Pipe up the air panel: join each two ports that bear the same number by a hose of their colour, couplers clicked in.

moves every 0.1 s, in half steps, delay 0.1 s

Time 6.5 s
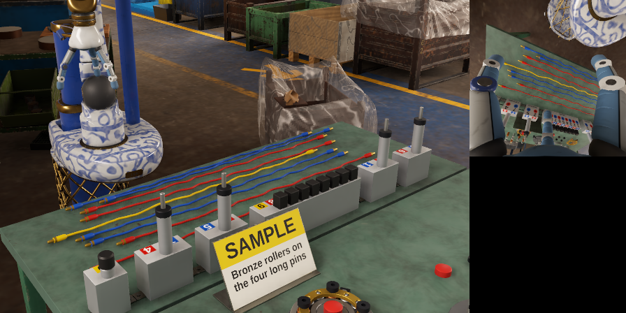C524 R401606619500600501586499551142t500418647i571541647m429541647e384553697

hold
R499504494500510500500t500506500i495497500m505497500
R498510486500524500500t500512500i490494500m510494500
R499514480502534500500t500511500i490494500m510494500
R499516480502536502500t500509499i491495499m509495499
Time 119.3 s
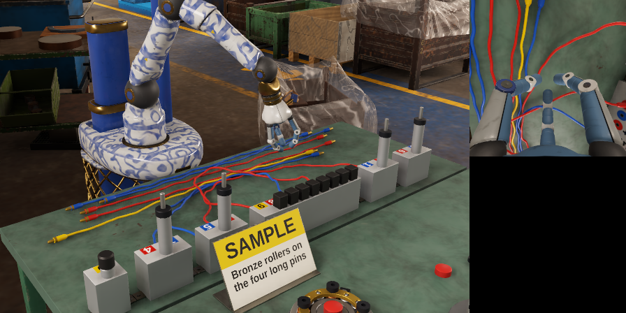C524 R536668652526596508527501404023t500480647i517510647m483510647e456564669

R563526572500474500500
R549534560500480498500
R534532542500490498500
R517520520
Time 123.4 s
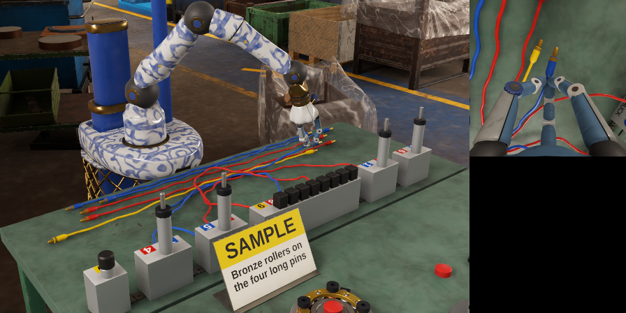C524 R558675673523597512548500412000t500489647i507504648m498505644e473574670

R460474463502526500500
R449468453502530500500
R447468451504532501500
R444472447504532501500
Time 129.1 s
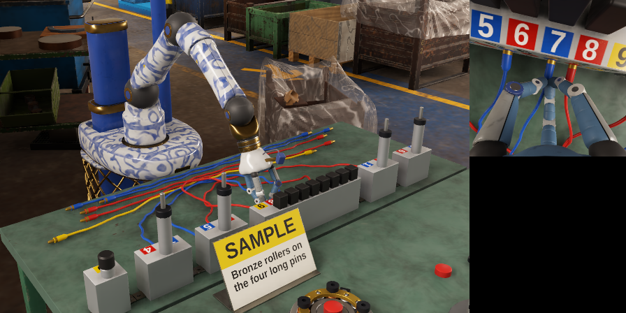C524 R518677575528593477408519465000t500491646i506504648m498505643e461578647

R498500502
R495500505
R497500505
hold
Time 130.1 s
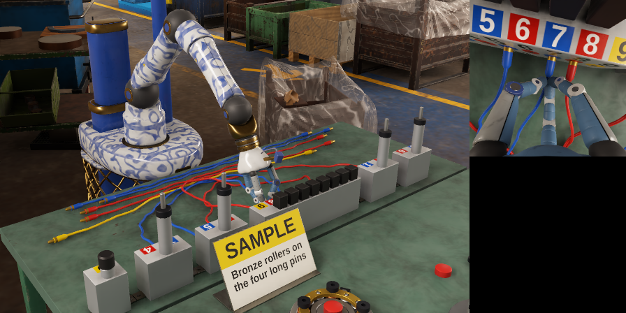C524 R518677576529593475408519465000t500490647i506505648m498505643e460577648

Rt500490500i510505498m485505503
Rt500490501i511507500m482506505
Rt500493502i508505502m484505505
Rt500498501i503502501m488504504
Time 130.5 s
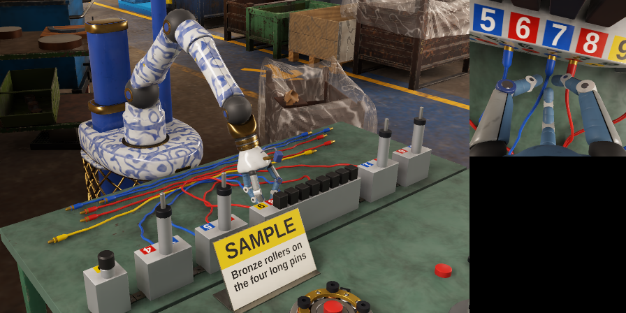C524 R517677576529593476408519465021t500480646i516509646m485510645e460576649

Rm492502502
Rt500501500m496501501
R500498498m503499499
R498482502m506498499
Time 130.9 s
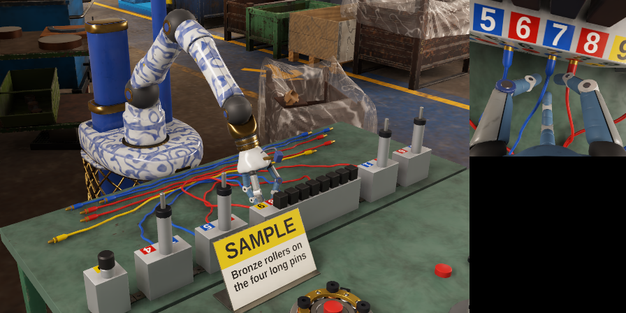C524 R517677576529593476408519465028t500480647i517510647m476512648e460576649

R493458507
R484436518500504500500m505498499
R476424532500512502500m502499499
R466432543501522504500
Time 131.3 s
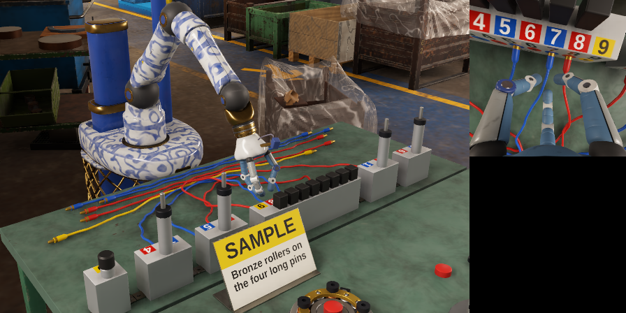C524 R516669578529593475408519466024t500480647i517510647m482510647e457572653

R452448549501530506500
R437468541503534508500
R423486529503536508500
R415502514503536506500
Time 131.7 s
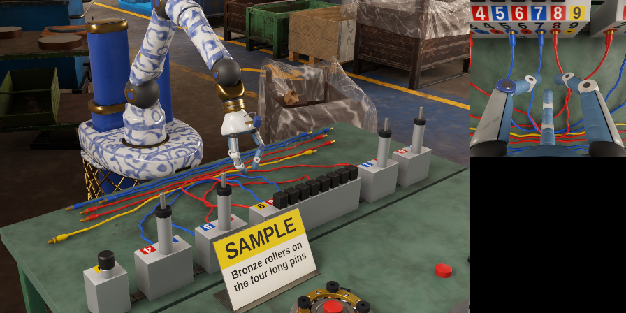C524 R503657588518594470402516490023t500480647i517510647m483510646e452563667

R414512504503536506500
R413518498503536508500
R415520496503536508500
R415518496505534505500
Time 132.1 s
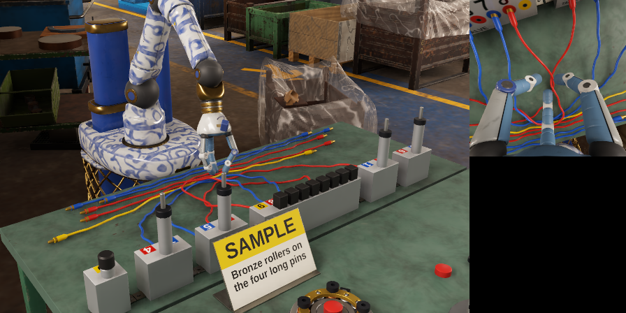C524 R483659589506595469402512517023t500480647i517510647m483510646e448560672

R413518496505534505500
R412518494503536506500
R415518496503536506500
R415518496505534505500e494502485
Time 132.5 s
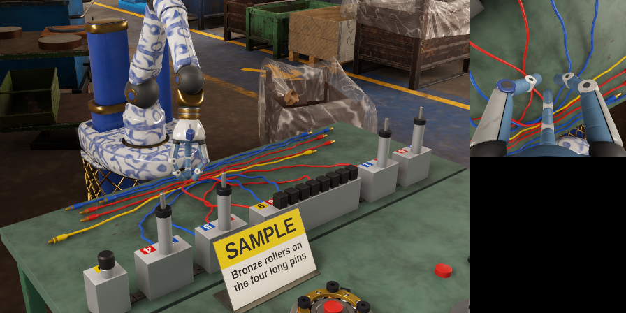C524 R464664588495596471410508543023t500480647i517510647m483510646e446559671

R414518494505534505500
R414518494505536505500
R415518496505534505500
R419516495505532503500
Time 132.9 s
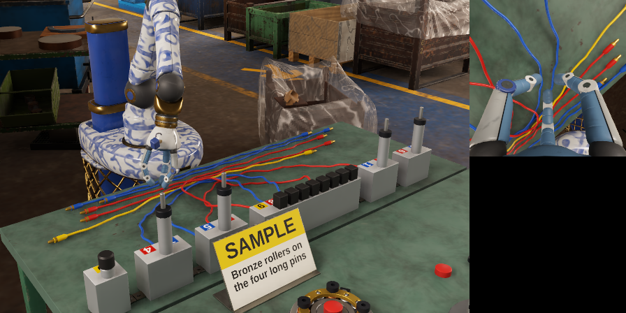C524 R445668587485596478424503565023t500480647i517510647m483510646e445560668

R425514497505530503500
R449510497504520501500
R480504499
R496500499500502502500
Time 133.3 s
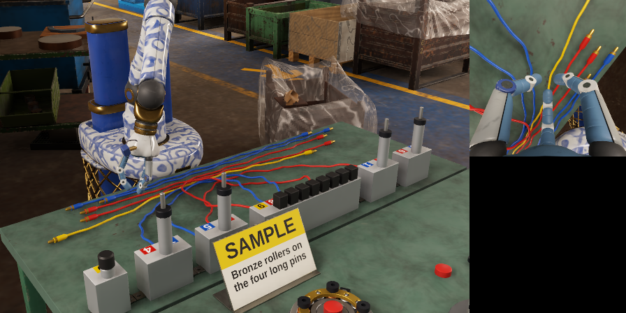C524 R431670587480597484437500578023t500480647i517510647m483510646e445562663

hold
hold
B500497500
B500488500
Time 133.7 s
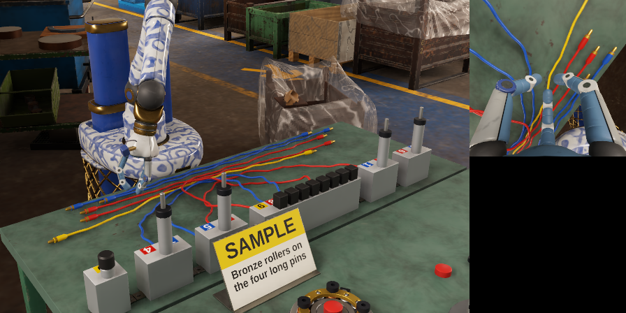C524 R431670587479597484438500578023t500480647i517510647m483510646e446562663

B500476500
B500465500
B499457500
R500500500 B499452500
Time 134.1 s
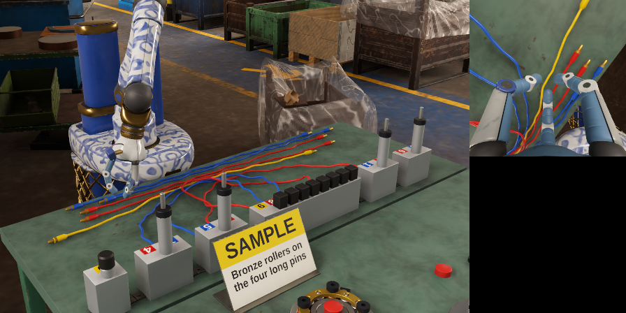C524 R421670580479597484438500578023t500480647i517510647m483510646e438562657

B500451500
B500453500
B500458500
B499466500
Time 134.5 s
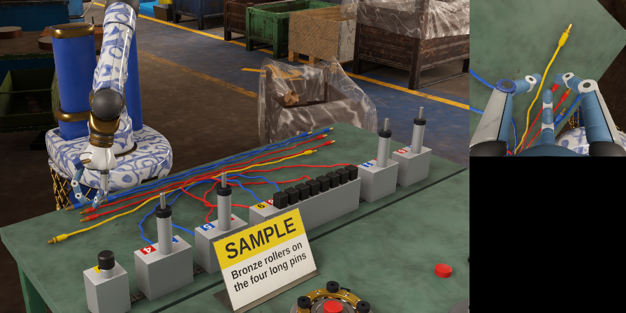C524 R405671567479597484438500578023t500480647i517510647m483510646e421562644

B500476500
B500488500
hold
hold
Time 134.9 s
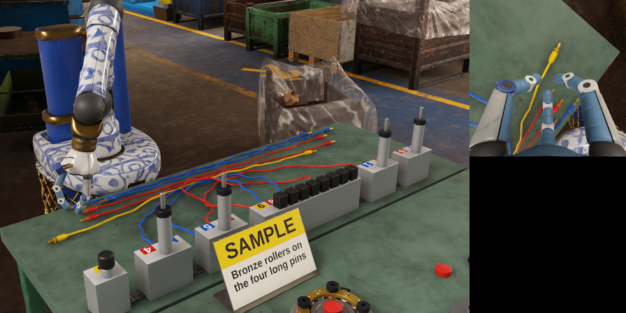C524 R397671561480597484438500578023t500480647i517510647m483510646e412562637

hold
hold
R491520495
R482542488500498500500
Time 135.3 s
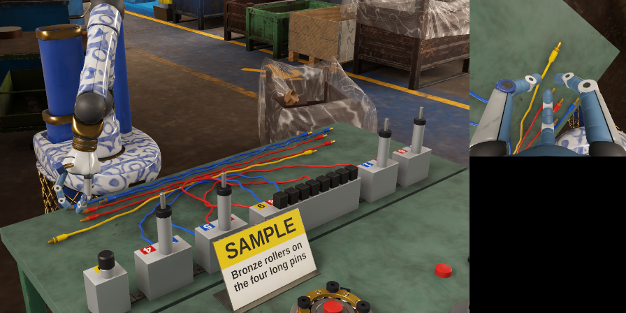C524 R398670562479597484438500578023t500480647i517510647m483510646e412562637

R478560485
R478566487500498500500
R485558494
R494540499
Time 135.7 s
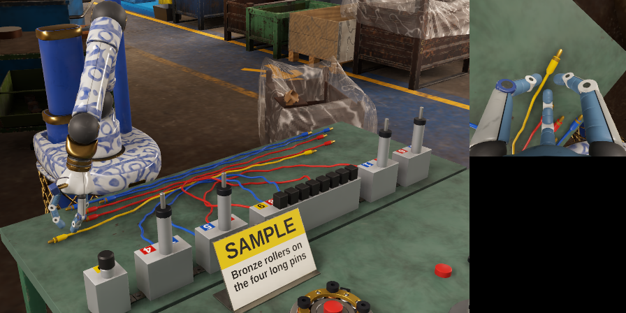C524 R393684559479597484437499578023t500480647i517510647m483510646e415567628

R498520500
hold
Rm496501503
Rm495502503
Rt500503500i498498500m497501503
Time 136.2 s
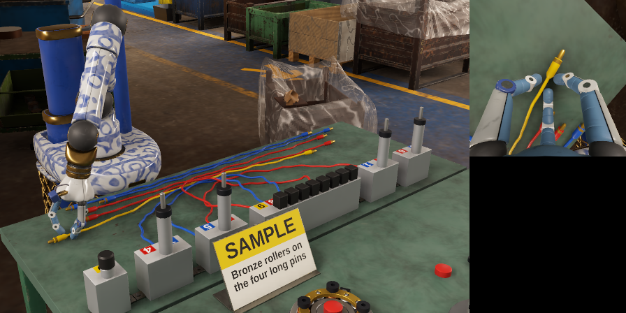C524 R393687559480597484437500577021t500480647i517510647m487509644e415569625

R500508498t500505500i496497500m500499502
Rt500505500i496497500
R498510500500500500500t500505500i495497500m500499502
Rt500505500i495497500m500498502
Rt500505500i495497500m500498502
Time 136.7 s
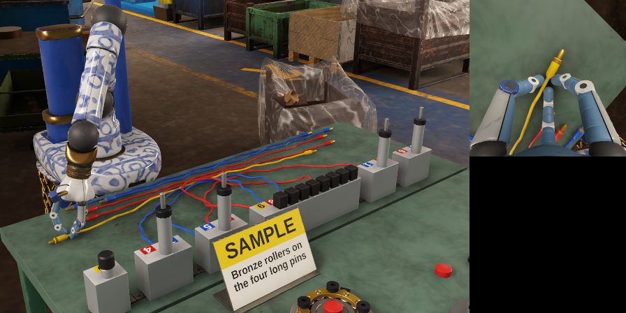C524 R393687558480597483437500577013t500485647i514508647m489508645e415569625

R498512500t500505500i495497500m501498502
Rt500506499i495497499m502498501
Rt500506499i494497499
Rt500502499i494496499m498500501
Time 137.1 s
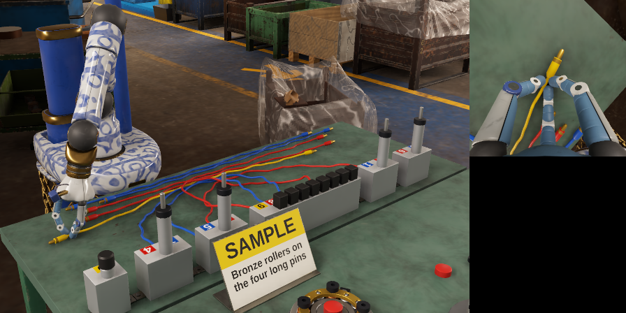C524 R393687558481597483437501577006t500487648i508505648m492506646e415569625

Ri494496499
Rt500503499i497497498m499499500
R496510503t500520489i477486481m520487486
R496502503t500535475i461477457m535478464
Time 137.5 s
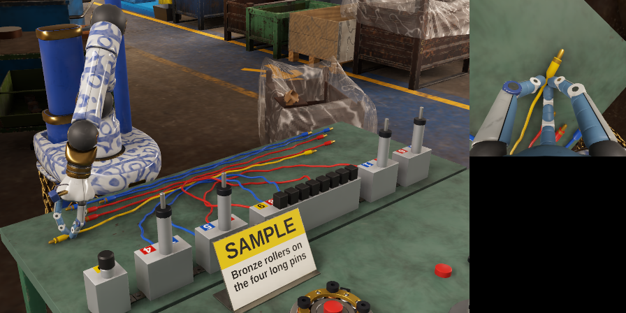C524 R393687558481597483437501577005t500487647i507505648m492506646e415569625

R496488501t500543461i455473435m542474444
R499466496i456473436m537476449
R503450493t500539467i458475445m534477457
R507452489t500535474i461477455m531479466
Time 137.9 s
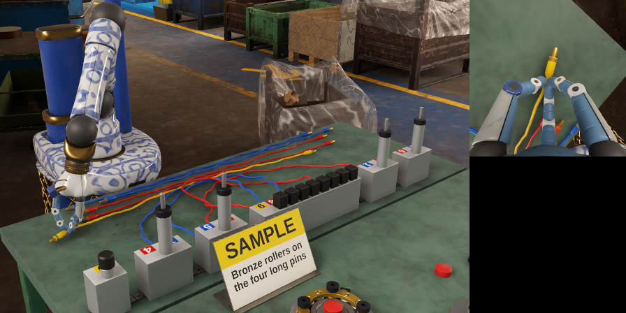C524 R393683558480597483437500577000t500489646i506504647m497504643e414568627

R508460485t500530480i465479465m526482475
R505476491t500525485i470482474m521485482
R502492498t500523486i472483476m519486484
hold
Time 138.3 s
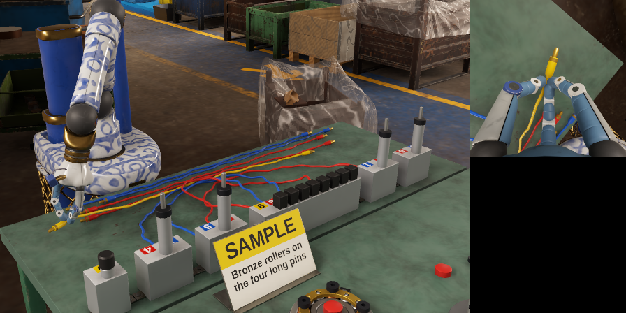C524 R394676556480597484437500577000t500488647i506504648m497505643e414566630

hold
hold
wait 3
R504490487498484500500
R510480472498468500500
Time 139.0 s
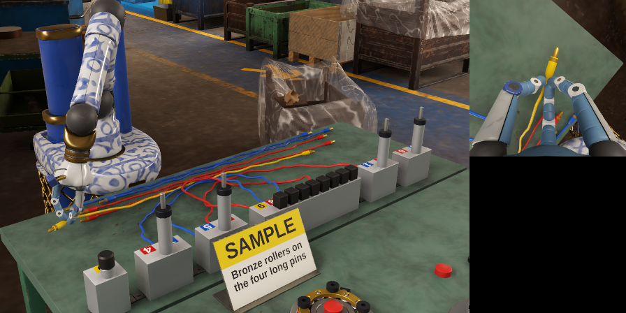C524 R394676556480597484437500577000t500488647i506504648m497505643e414566630

R511478466498464500500
R511480464498466500500
R513484464498466500500
R513486462498464498500
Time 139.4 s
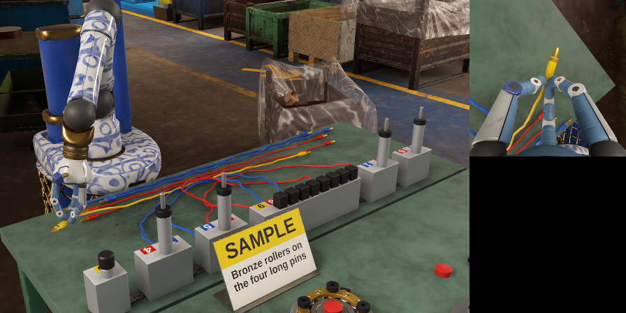C524 R396671549485596478419501559000t500488647i506504648m497505643e410565630

R515488462498464498500
R515492462496464499500t500526484i470482473m521485481
R515496462496464499500t500524486i472483476m519486484
R513496462498466498500
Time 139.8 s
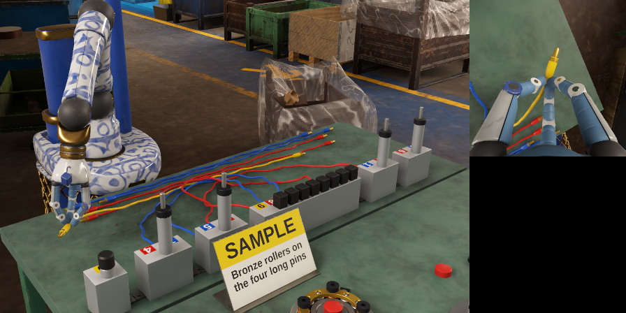C524 R400669540492596473406502535000t500488647i506504648m497505643e406566626

R512498460498466498500
R514500460498464498500t500526483i470482472m521485481
R514502460498464498500
R515502462498466498500t500524486i472483476m519486484
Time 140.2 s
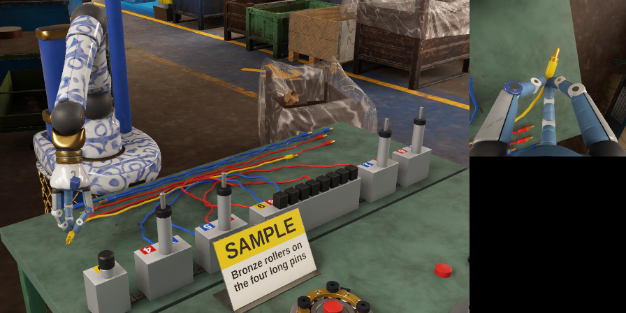C524 R403669531501596471400503508000t500488647i506504648m497505643e403569620

R513504462498466498500
R515506462498464498500
R515508462497464496500
R515510462497464496500
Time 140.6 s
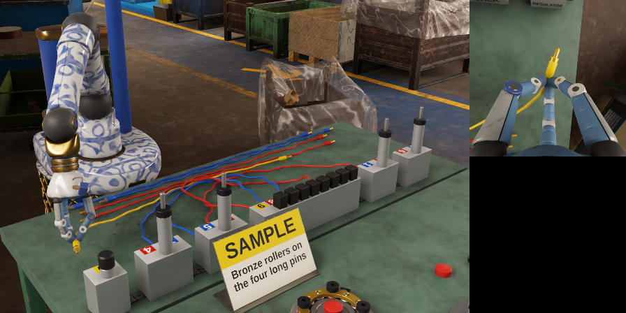C524 R407670522509595471402504481000t500488647i506504648m497505643e398573613

R518516457498468498500t500526483i470482472m521485481
R522522454498472498500t500524486i472483476m519486484
R524528458498484498500t500526483i470482472m521485481
R521532467
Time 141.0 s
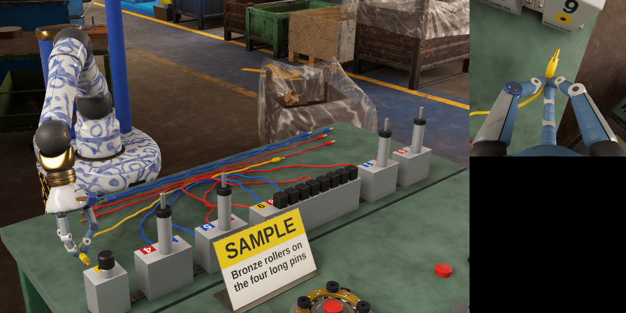C524 R411672514517595473409505460000t500488647i506504648m497505643e395581604

R514522482t500526484
R505506493t500524486i472483476m519486484
R500498500
hold
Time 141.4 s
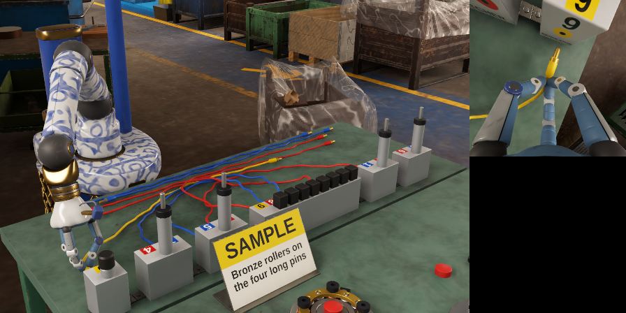C524 R414678508519595473411505456000t500488647i506504648m497505643e396587600

R500500500500498500500
R503498495500496502500
R508498489503494504500
R512498484
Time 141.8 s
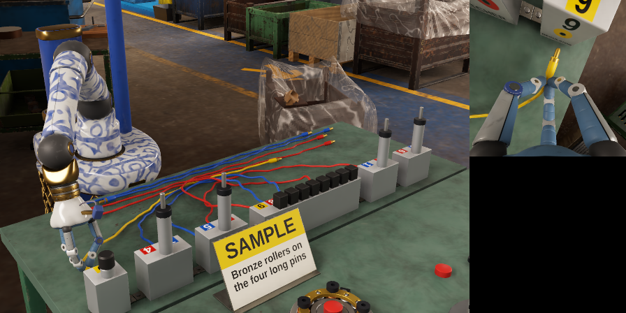C524 R415677508519595474411505454000t500489647i506504648m497505643e396587600

R510500484
R508500487
R508500487
R508498489
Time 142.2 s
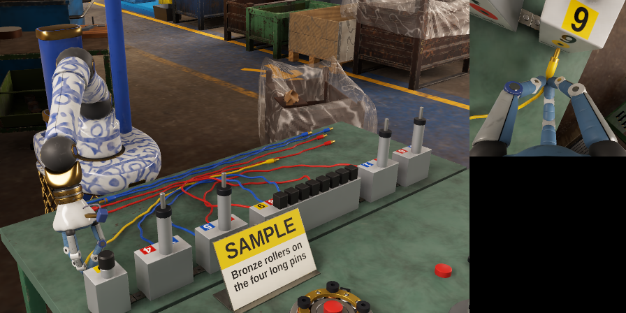C524 R417677505518595475412504453000t500489647i506504648m497505643e398591597

R509498491
R509500491
R511500490t500526483i470481472m521485481
R511500492t500530479i465479465m526482475
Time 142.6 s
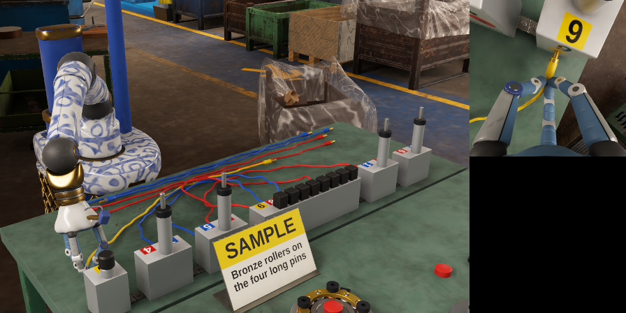C524 R418677503518595475412504453000t500489647i506504648m497505643e399594596

Rt500533475i462477458m530480469
Rt500537471i459475451m533478462
Rt500540466i457474443m535476455
R504500497t500542462i455473436m537475449
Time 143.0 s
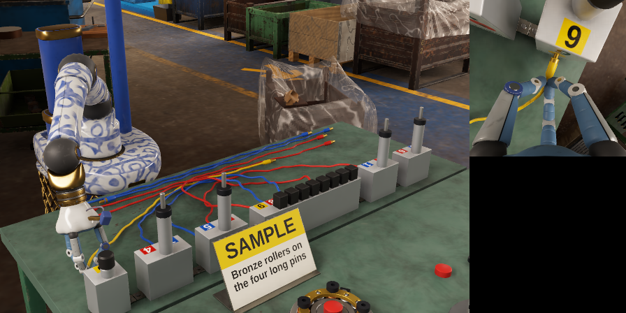C524 R419677502518595475412504453000t500489647i506504648m497505643e399595595

R505500495
R511500490
R516500486
R523500480498498500500
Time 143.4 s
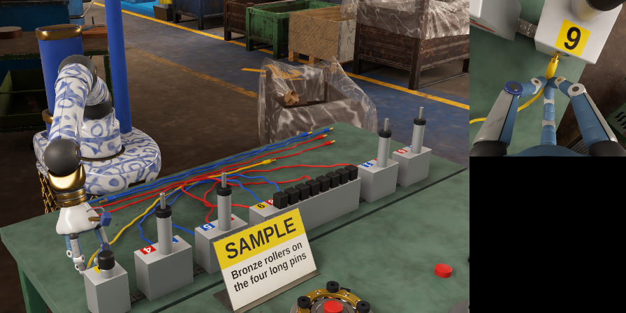C524 R419678502518595475412504453000t500489647i506504647m497505643e400596595

R527502478
R525500480
R523498480t500540466i457473442m536476454
R518500485
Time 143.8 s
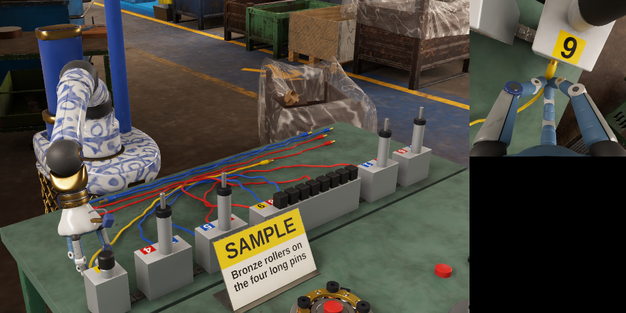C524 R421677500517596476412503453000t500490646i506505647m497505643e401599593

R515500490t500539467i457474444m535476456
R508502497t500539466i457474442m536476455
R501502504m536476454
R497500507t500540465i456473440m536476453
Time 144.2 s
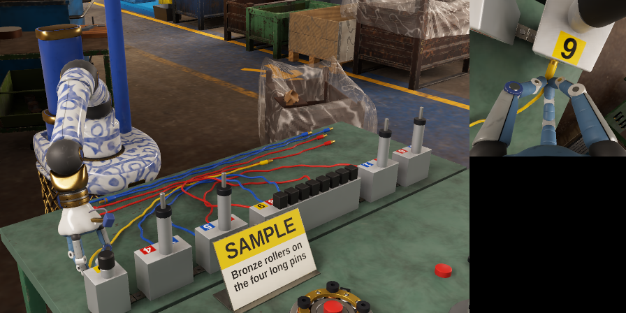C524 R421677500517595475412503453000t500490646i506505647m497505643e401598594

R497500505t500540464i456473439m537476452
Rt500541463i456473438m537475451
R500500502t500539467i457474444m535477456
Rt500535473i460476454m531479465
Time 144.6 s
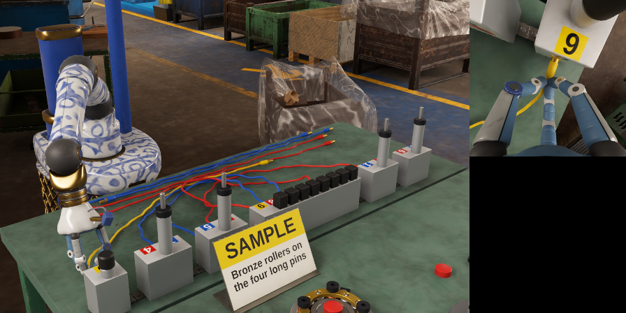C524 R420677501518595475412504452000t500489647i506504647m497505643e400595595

Rt500530479i464478464m527481474
Rt500528481i467480468m524483477
Rt500517490i480487482m513489489
Rt500500497i500499495m495499500
Rt500492500i511505499m486505504
Rt500491500i512506499m484505504
Rt500492501m484507505
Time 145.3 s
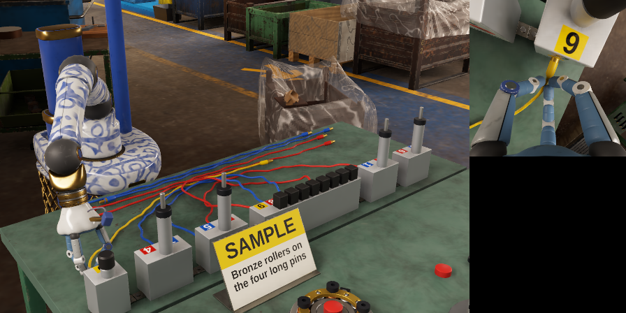C524 R420677501518595475412504452009t500485646i511506645m492506644e400595595

Rt500497501i504502501m488505503
Rm498501501
Rt500501500m502499500
R500498500m504498499
